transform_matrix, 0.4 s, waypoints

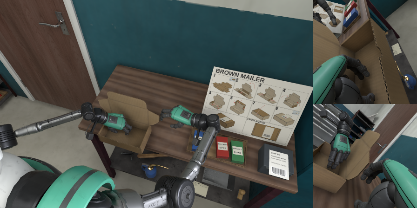R 524 -251 895, 10 53 -84, 15 83 54, 43, tips 15 18 124, 24 76 125, 6 76 125, -10 40 66, -22 39 60. L 454 -34 798, 18 2 -98, -27 96 -3, 37, tips 15 -23 124, 24 -74 125, 7 -76 126, -10 -40 66, -21 -39 59. Base. Camera -8 -387 1737, 58 21 -79, 33 -95 -1
right matrix: -0.984 0.150 0.096 0.524 0.178 0.828 0.532 -0.251 0.000 0.540 -0.842 0.895; gripper: 0.043; thumb: 0.015 0.018 0.124; index: 0.024 0.076 0.125; middle: 0.006 0.076 0.125; ring: -0.010 0.040 0.066; little: -0.022 0.039 0.060
left matrix: -0.946 -0.271 0.176 0.454 -0.273 0.962 0.016 -0.034 -0.173 -0.033 -0.984 0.798; gripper: 0.037; thumb: 0.015 -0.023 0.124; index: 0.024 -0.074 0.125; middle: 0.007 -0.076 0.126; ring: -0.010 -0.040 0.066; little: -0.021 -0.039 0.059
base: 0.000 0.000 0.000

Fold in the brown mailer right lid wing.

right matrix: -0.902 0.307 0.303 0.481 0.423 0.767 0.482 -0.221 -0.085 0.563 -0.822 0.891; thumb: 0.015 0.017 0.124; ring: -0.010 0.040 0.065; little: -0.021 0.039 0.059
left matrix: -0.947 -0.272 0.169 0.453 -0.271 0.962 0.031 -0.028 -0.171 -0.017 -0.985 0.783; gripper: 0.050; thumb: 0.016 -0.010 0.125; index: 0.023 -0.076 0.125
